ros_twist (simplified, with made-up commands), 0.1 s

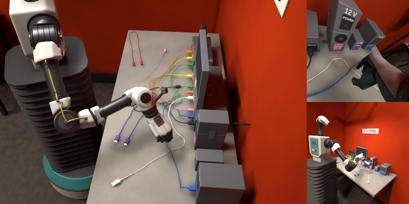R 399 -513 79, 6 5 -100, 39 -92 -2, 17, tips 14 24 124, 15 70 125, 6 43 74, -10 40 66, -21 39 60. Base. Camera 132 -1192 1089, 21 65 -73, 95 -31 0

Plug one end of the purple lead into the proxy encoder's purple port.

twist: {linear: {x: -0.171, y: 0.120, z: 0.001}, angular: {x: -0.27, y: 0.45, z: 0.86}}
gripper: {position: 0.017}
thumb: {thumb_x: 0.000, thumb_y: 0.000, thumb_z: 0.000}
index: {index_x: 0.000, index_y: 0.000, index_z: 0.000}
middle: {middle_x: 0.000, middle_y: 0.000, middle_z: 0.000}
ring: {ring_x: 0.000, ring_y: 0.000, ring_z: 0.000}
little: {little_x: 0.000, little_y: 0.000, little_z: 0.000}
cmd_vel: {linear: {x: 0.000, y: 0.000}, angular: {z: 0.00}}
